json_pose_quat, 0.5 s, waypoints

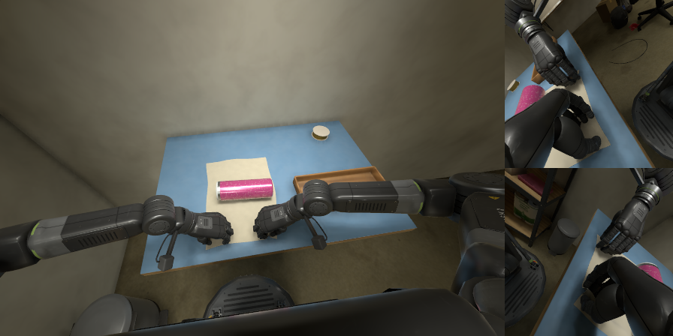R 271 -90 13, 0 1 -100, 3 100 1, 12, tips 16 38 121, 21 65 124, 4 65 124, -13 64 121, -28 65 109. L 269 80 15, 0 0 -100, -4 100 0, 31, tips 15 -23 125, 21 -70 125, 4 -69 125, -12 -68 122, -28 -72 109. Base. Head -7 50. Camera 71 -9 614, 62 -8 -78, -12 -99 0
{"right": {"position": [0.271, -0.090, 0.013], "rotation": [0.000, -0.015, -1.000, -0.007], "gripper": 0.012, "thumb": [0.016, 0.038, 0.121], "index": [0.021, 0.065, 0.124], "middle": [0.004, 0.065, 0.124], "ring": [-0.013, 0.064, 0.121], "little": [-0.028, 0.065, 0.109]}, "left": {"position": [0.269, 0.080, 0.015], "rotation": [0.002, 0.019, -1.000, 0.000], "gripper": 0.031, "thumb": [0.015, -0.023, 0.125], "index": [0.021, -0.070, 0.125], "middle": [0.004, -0.069, 0.125], "ring": [-0.012, -0.068, 0.122], "little": [-0.028, -0.072, 0.109]}, "base": [0.000, 0.000, 0.000], "head": [-0.119, 0.881]}

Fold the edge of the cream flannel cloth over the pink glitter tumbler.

{"right": {"position": [0.271, -0.085, 0.011], "rotation": [0.001, -0.015, -1.000, -0.001], "gripper": 0.003, "thumb": [0.016, 0.041, 0.121], "index": [0.021, 0.057, 0.123], "middle": [0.004, 0.061, 0.124], "ring": [-0.013, 0.060, 0.121], "little": [-0.028, 0.061, 0.109]}, "left": {"position": [0.269, 0.073, 0.012], "rotation": [0.002, 0.019, -1.000, -0.002], "gripper": 0.014, "thumb": [0.015, -0.032, 0.125], "index": [0.021, -0.060, 0.126], "middle": [0.004, -0.060, 0.125], "ring": [-0.012, -0.058, 0.122], "little": [-0.028, -0.061, 0.109]}, "head": [-0.120, 0.880]}
